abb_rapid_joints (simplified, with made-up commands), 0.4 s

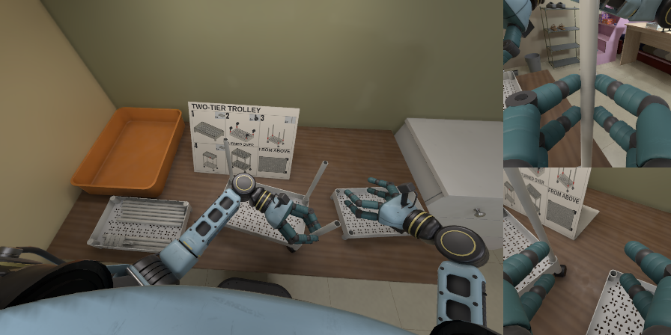R joints -28 11 24 129 66 -63 38, 417 -261 244, 71 49 -50, 57 -82 1, 70, tips 19 -43 131, 19 43 131, -19 43 131, -19 -43 131. L joints 4 0 -30 87 84 -86 2, 287 -128 225, -43 -89 -13, -90 43 1, 8, tips 19 13 130, 19 -12 130, -19 -12 130, -19 13 130. Torso joints 801. Base. Head 8 56. Camera 122 9 749, 55 8 -83, 14 -99 0
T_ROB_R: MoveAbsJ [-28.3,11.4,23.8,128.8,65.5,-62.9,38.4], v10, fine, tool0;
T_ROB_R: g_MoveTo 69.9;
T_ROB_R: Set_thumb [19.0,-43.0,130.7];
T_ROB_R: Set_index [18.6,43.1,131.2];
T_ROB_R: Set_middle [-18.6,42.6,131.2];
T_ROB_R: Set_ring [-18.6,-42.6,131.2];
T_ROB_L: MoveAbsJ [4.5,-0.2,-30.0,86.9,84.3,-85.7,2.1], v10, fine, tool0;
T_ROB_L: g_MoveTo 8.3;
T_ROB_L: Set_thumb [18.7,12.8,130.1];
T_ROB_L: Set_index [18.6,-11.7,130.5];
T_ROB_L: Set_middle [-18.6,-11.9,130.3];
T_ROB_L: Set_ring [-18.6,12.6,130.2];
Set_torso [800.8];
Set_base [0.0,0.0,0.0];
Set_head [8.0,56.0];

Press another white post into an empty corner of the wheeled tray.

T_ROB_R: g_MoveTo 69.8;
T_ROB_R: Set_thumb [19.0,-43.2,130.7];
T_ROB_R: Set_index [18.6,43.2,130.7];
T_ROB_R: Set_middle [-18.6,42.7,131.0];
T_ROB_R: Set_ring [-18.6,-42.9,131.2];
T_ROB_L: MoveAbsJ [4.6,-0.4,-30.1,85.7,84.3,-85.5,1.1], v20, fine, tool0;
T_ROB_L: g_MoveTo 0.0;
T_ROB_L: Set_thumb [18.7,0.7,125.0];
T_ROB_L: Set_index [18.6,9.0,119.7];
T_ROB_L: Set_middle [-18.6,8.8,119.5];
T_ROB_L: Set_ring [-18.6,-8.5,120.2];
